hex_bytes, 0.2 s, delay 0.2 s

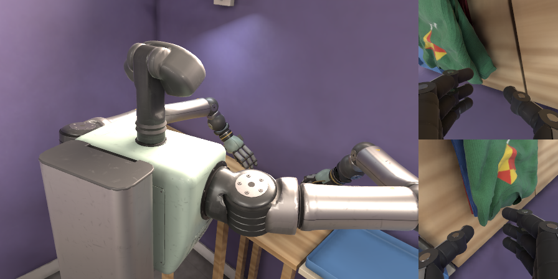R 419 655 967, -21 82 54, -34 -58 74, 38, tips 0 -29 145, 23 27 147, 0 27 146, -23 27 147. L 209 684 1195, 63 72 -29, -24 54 81, 40, tips 0 30 145, 23 -28 146, 0 -28 146, -23 -28 147. Base. Camera 788, 3 43 90, 100 -6 0

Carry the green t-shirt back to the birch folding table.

7EA75184278B80D822B2E8008008008008008008008008008008008008147F38618027FC59DB29800800800800800800800810800800800800800800800
